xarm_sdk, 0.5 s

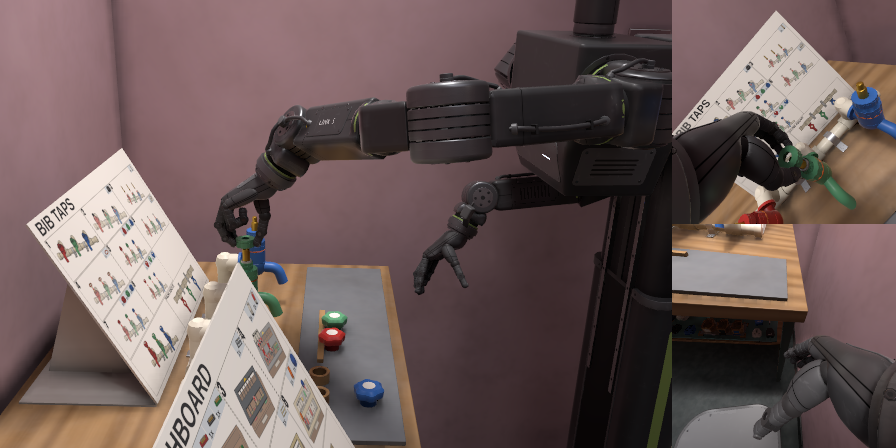R 207 -198 -25, -3 54 -84, 84 -44 -31, 81, tips 13 -10 103, 18 89 104, 3 90 105, -11 90 102, -24 88 86. L 599 41 174, 0 1 -100, -97 26 0, 24, tips 13 -21 104, 20 -58 105, 5 -56 105, -9 -36 47, -18 -35 42. Camera 573 1100 570, -10 -94 -33, -99 10 3
right.set_servo_cartesian([207.1, -197.8, -24.6, -159.6, -26.1, 52.8])
right.set_gripper_position(850)
right.move_thumb(12.6, -10.4, 103.3)
right.move_index(17.7, 89.0, 104.3)
right.move_middle(3.3, 89.6, 105.3)
right.move_ring(-10.5, 89.9, 102.2)
right.move_little(-23.7, 87.8, 85.8)
left.set_servo_cartesian([598.9, 41.3, 173.6, 179.9, 0.3, -104.9])
left.set_gripper_position(249)
left.move_thumb(12.9, -20.8, 104.3)
left.move_index(20.1, -57.6, 105.2)
left.move_middle(4.6, -56.5, 104.8)
left.move_ring(-8.9, -36.3, 47.0)
left.move_little(-18.3, -34.8, 42.5)

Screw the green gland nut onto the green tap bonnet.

right.set_servo_cartesian([207.2, -197.8, -24.6, -159.6, -26.1, 52.8])
left.set_servo_cartesian([598.9, 41.5, 144.4, 179.9, -0.2, -105.0])
left.set_gripper_position(97)
left.move_thumb(14.4, -38.5, 99.3)
left.move_index(18.9, -48.7, 102.3)
left.move_middle(4.5, -48.7, 101.9)
left.move_ring(-9.1, -36.5, 46.9)
left.move_little(-17.9, -34.9, 42.4)
